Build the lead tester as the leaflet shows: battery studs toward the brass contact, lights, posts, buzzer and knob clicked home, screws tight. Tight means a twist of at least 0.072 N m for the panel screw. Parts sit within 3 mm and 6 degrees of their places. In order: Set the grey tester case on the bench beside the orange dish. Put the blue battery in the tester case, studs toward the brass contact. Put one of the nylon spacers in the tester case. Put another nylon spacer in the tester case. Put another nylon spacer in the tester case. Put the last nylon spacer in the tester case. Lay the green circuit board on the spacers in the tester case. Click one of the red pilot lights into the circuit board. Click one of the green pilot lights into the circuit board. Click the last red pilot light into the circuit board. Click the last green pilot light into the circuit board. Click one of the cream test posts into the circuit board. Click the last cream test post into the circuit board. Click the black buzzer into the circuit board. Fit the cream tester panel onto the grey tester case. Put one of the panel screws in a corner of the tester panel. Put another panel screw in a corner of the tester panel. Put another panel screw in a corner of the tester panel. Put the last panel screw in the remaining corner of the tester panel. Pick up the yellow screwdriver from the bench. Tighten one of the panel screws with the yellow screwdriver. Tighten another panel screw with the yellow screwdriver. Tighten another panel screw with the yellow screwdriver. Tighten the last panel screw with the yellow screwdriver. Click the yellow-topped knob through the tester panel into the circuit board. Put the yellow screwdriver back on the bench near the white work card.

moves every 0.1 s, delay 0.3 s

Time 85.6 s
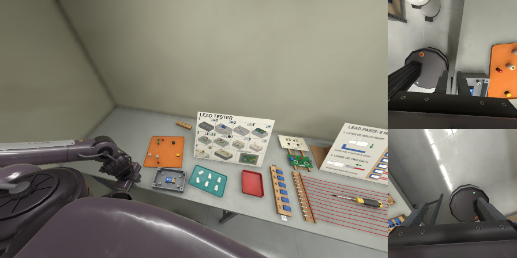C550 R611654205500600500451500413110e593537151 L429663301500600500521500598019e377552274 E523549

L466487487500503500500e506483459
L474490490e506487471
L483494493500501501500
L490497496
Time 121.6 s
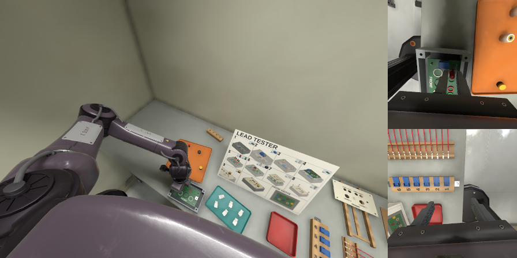C551 R611653210500600500455500411080e596536155 L485681300500600500545500589018e422577320 E520550

L498483524500505500500
L498492539500510500500
R499499500 L497497547500511500500
L497499549500511500500e503488504
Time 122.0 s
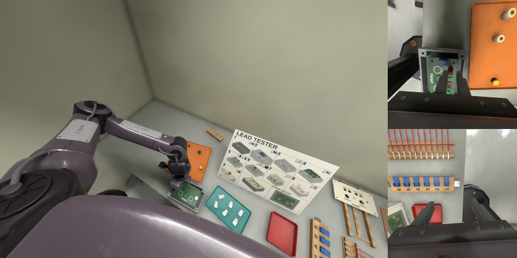C551 R611653210500600500455500411080e596536155 L485674302500600500546500589018e420574320 E520550

L498500549500511500500
L498499549501511500500
L497499549501511500500
L498499548500511500500
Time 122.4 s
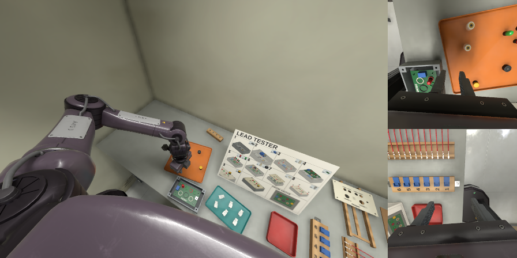C551 R611653210500600500455500411080e596536155 L484672324500600499561500579029e419567322 E520550

L498500548500510500500
L498501545501510499500
L498506535501508500500
L498510524501506500500
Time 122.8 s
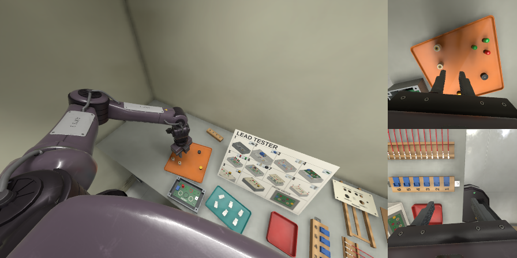C551 R611653210500600500455500411080e596536155 L484672344500600499572501569029e423566323 E520550

L499511511
L498510503
hold
L499501499500500500500
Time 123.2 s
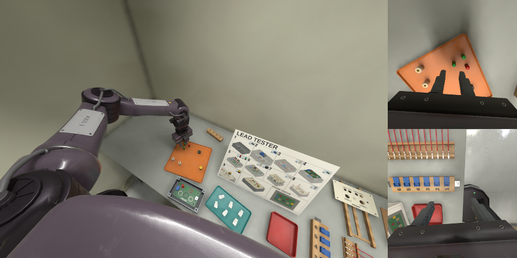C551 R611653210500600500455500411080e595536154 L483674360500600500580500560029e430567325 E520550

hold
hold
L500504499
L500509499
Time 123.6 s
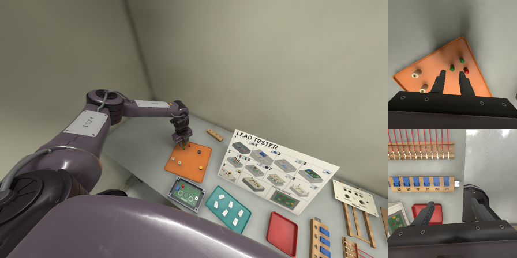C551 R611653210500600500455500411080e595536154 L483677361500600500581500559029e431568325 E520550

L499515499e508506500
L499519499e510507500
L499516500
L499511499
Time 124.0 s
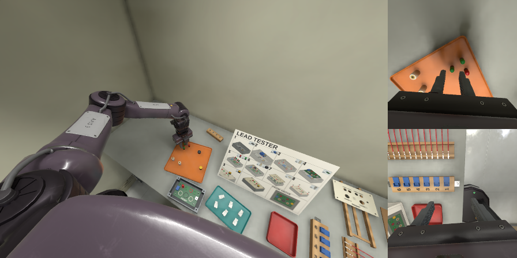C551 R611653210500600500455500411080e595536155 L484680361500600500581500559029e432570325 E520550

L499505499
hold
hold
L499499499500500500478
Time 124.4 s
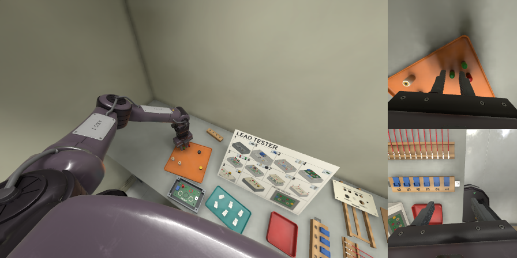C551 R611653210500600500455500411080e595536154 L483687360500600500581500559029e435573325 E520550

hold
hold
hold
hold
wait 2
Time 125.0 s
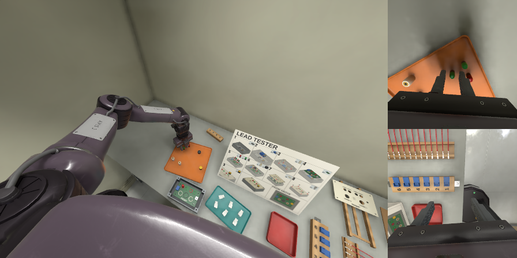C551 R611653210500600500455500411080e595536155 L483687360500600500581500559022e435573325 E520550

hold
L499495500
L499490500
L498481500
L499473498
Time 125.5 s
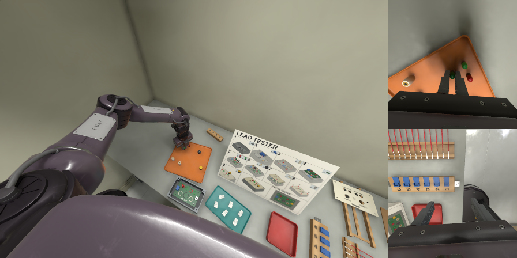C551 R611653210500600500455500411080e595536155 L483687360500600500581500559011e435573325 E520550

L500465493500499500500
L500463486500497500500
L502476471500493500500
L503492457500491500500
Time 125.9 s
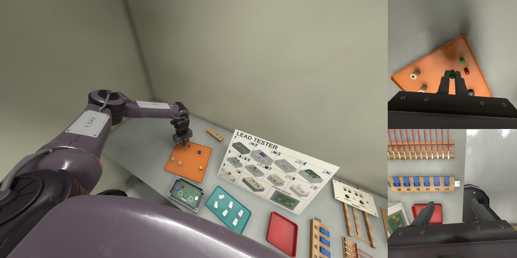C551 R611653210500600500455500411080e595536154 L484675359500600500580500560011e430567325 E520550

L504499451499490500500e489502496
L504500450499489500500e493503497
L504500450500489500500e494505497
L505500450500490500500
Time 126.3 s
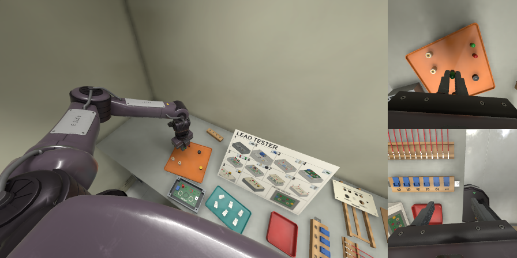C551 R611653210500600500455500411080e596536155 L485668346500600501574500568011e424565324 E520550

L504500450499490500500
L504500451499490500500
L504500452500490500500
L504500454500490500500
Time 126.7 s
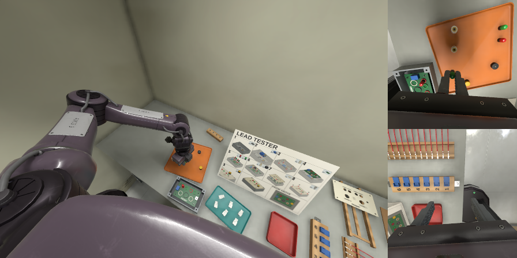C551 R611653210500600500455500411080e596536155 L487668324500600501561500579011e421567322 E520550

L503503462500491500500
L502506471500494500500e510508502
L501508483499497499500
L500508494
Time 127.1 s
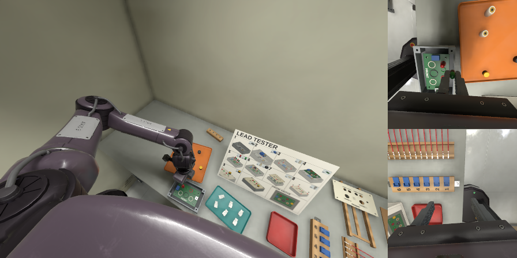C551 R611653210500600500455500411080e596536155 L489669303500600500549500587011e423572322 E520550

L498505499500500500500
hold
L499500499
hold
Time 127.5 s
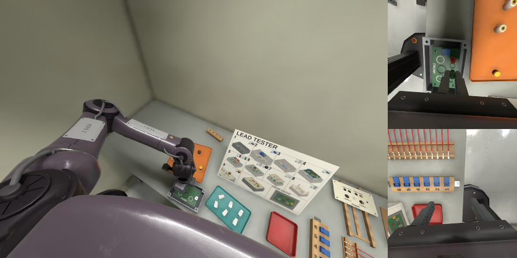C551 R611653210500600500455500411080e596536155 L490672297500600500545500590011e426575322 E520550

hold
hold
L499504500
L498508500
L498512499
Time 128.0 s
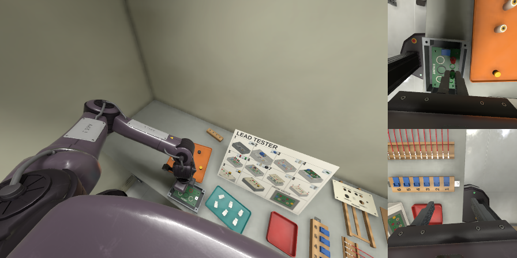C551 R611653210500600500455500411080e596536155 L490672297500600500545500589011e426575322 E520550

L499514500
L500512500
L499509500
L499507500
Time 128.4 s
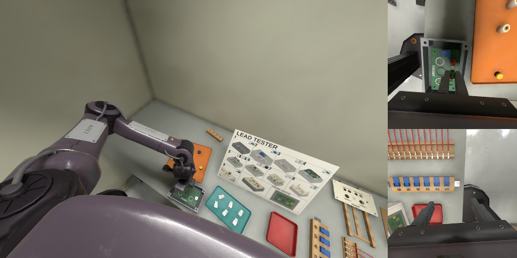C551 R611653210500600500455500411080e596536155 L490676297500600500545500589011e426577322 E520550

L498506499
hold
hold
L499500500
